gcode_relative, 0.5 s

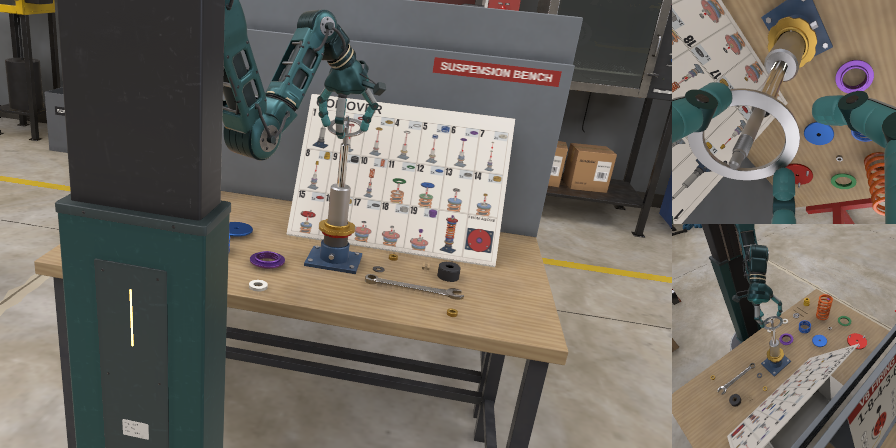R 446 -200 352, 20 0 -98, -50 86 -10, 71, tips 0 -49 152, 27 15 150, -44 26 153. Base. Camera -967 -430 692, 92 15 -37, 19 -98 9

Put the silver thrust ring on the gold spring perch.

G91 G1 X-0.4 Y0.0 Z-109.8 A0.1 B0.2 C0.1 S55.9
